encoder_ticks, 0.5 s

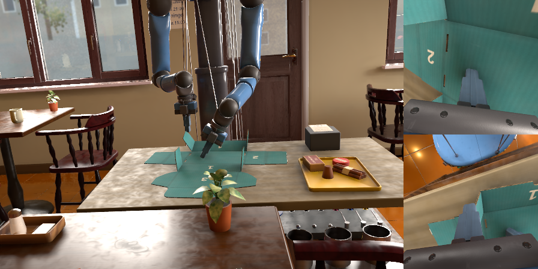R joints -28 -19 119 0 -100 36, 289 -105 89, 1 0 -100, 14 99 0, 0. L joints -20 9 72 31 -76 5, 437 -30 15, -6 -50 -86, 12 85 -51, 0. Torso joints 743. Base. Camera 1863 86 484, -96 -8 -26, -6 100 -7
1734,1835,3402,2047,910,2456,0,1824,2146,2868,2399,1184,2108,0,743,0,0,2048

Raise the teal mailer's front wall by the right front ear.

1919,2061,3155,2050,927,2270,1,1818,2154,2836,2393,1207,2107,0,741,0,0,2048
